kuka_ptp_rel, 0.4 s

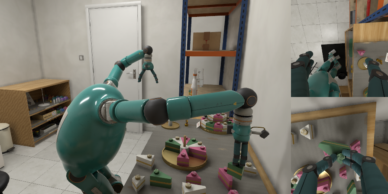R joints 114 101 -86 67 103 -96 117, 473 -601 143, 0 -1 -100, -57 -82 1, 12, tips 0 -14 145, 12 15 146, -12 14 146. L joints 148 94 -84 106 -57 113 12, 394 316 295, 0 1 -100, 80 -60 0, 126, tips 0 75 145, 12 -74 147, -12 -74 147. Torso joints 397. Base. Camera -13 -1105 541, 25 93 -25, 96 -26 -1

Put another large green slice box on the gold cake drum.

R: PTP_REL {A1 -1.24, A2 6.91, A3 4.35, A4 21.36, A5 1.84, A6 0.79, A7 -24.27}
R: GRIP(0.0)
R: SET_thumb({thumb_x 0.0, thumb_y 2.6, thumb_z -0.7})
R: SET_index({index_x 0.0, index_y -2.5, index_z -0.5})
R: SET_middle({middle_x 0.0, middle_y -1.4, middle_z 0.2})
